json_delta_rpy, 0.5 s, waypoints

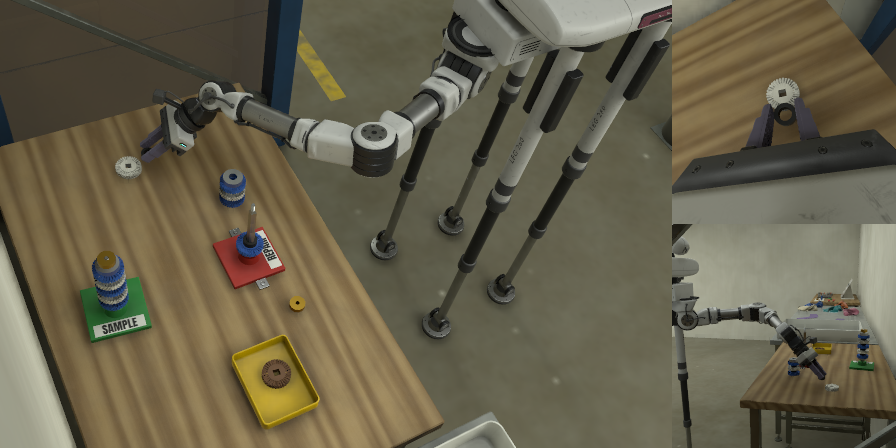R 926 -203 59, 67 -20 -71, -28 -96 1, 29. Camera 1291 928 1457, -38 -45 -81, -86 49 14

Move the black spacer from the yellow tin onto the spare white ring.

{"arm": {"position": {"x": 29.5, "y": -6.5, "z": -6.3}, "grip": 0.21}}
